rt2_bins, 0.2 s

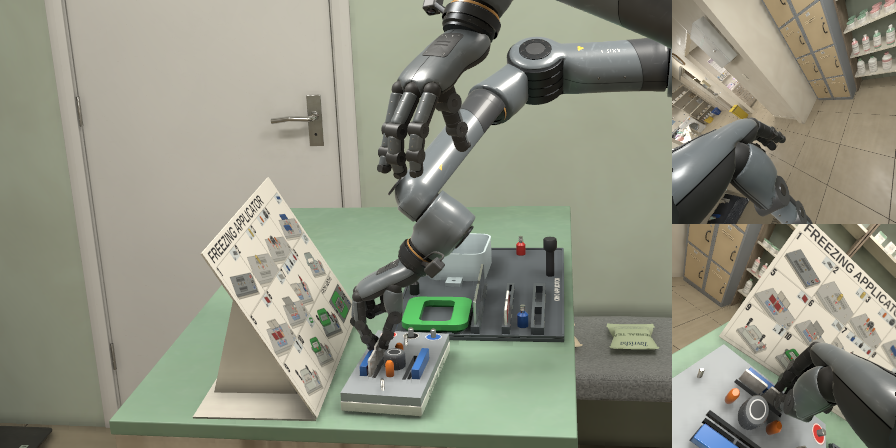R 667 -53 69, 4 0 -100, 97 -23 4, 0, tips 17 39 124, 24 56 125, 6 55 125, -14 43 56. L 602 337 462, 0 0 -100, -71 -70 0, 96, tips 17 13 122, 29 -106 123, 6 -107 125, -18 -107 121. Camera 682 1517 748, 2 -96 -29, -100 0 -7

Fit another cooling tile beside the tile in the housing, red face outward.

0 128 128 128 128 128 128 250 128 124 129 128 131 128 128 131 129 128 128 128 128 128 128 128 128 128 0 128 128 128 128 128 128 128 128 128 128 128 128
